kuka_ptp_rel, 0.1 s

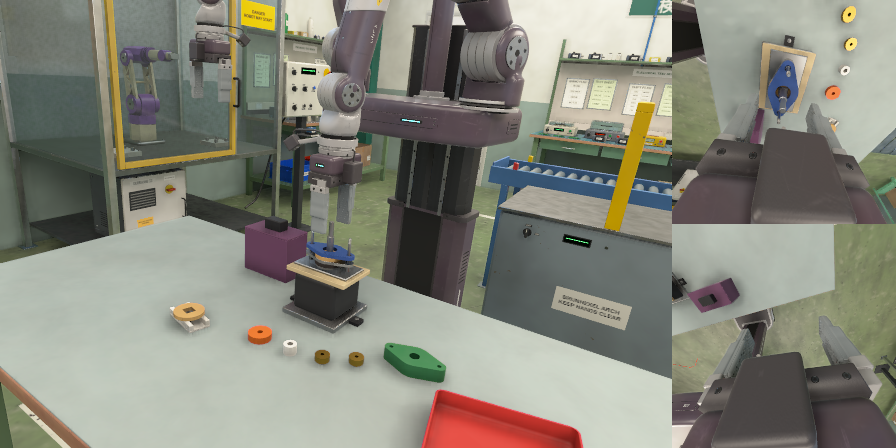R joints 36 4 27 108 -1 40 -36, 325 -385 369, 0 -1 -100, 0 -100 1, 94. L joints -20 34 33 98 -1 14 116, 394 70 185, 0 0 -100, 100 9 1, 70. Torso joints 878. Base. Camera 1004 556 438, -75 -59 -31, -63 77 7

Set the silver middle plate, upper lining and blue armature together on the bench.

R: PTP_REL {A1 0.05, A2 0.03, A3 0.00, A4 -0.03, A5 0.02, A6 0.00, A7 -0.06}
L: PTP_REL {A1 -0.03, A2 0.01, A3 0.12, A4 0.07, A5 -0.09, A6 -0.20, A7 0.12}
